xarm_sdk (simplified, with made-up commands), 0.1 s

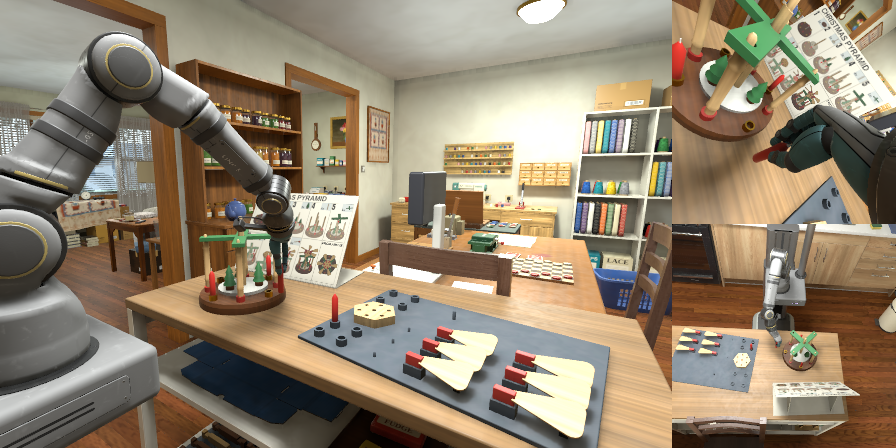R 526 -22 954, 2 1 -100, 86 52 2, 6, tips 13 27 104, 21 45 106, 5 47 105. Base. Camera -77 -561 1190, 84 53 -16, 53 -85 0
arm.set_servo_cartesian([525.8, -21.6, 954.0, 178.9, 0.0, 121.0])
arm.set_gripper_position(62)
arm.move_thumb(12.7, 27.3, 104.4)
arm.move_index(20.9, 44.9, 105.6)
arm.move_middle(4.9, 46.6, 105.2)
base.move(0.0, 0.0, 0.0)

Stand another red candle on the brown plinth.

arm.set_servo_cartesian([543.2, 27.9, 953.7, 178.4, 0.0, 119.0])
arm.set_gripper_position(0)
arm.move_thumb(13.8, 37.3, 101.4)
arm.move_index(18.6, 39.5, 103.9)
arm.move_middle(4.7, 43.1, 103.8)
base.move(-0.1, 0.0, 0.0)
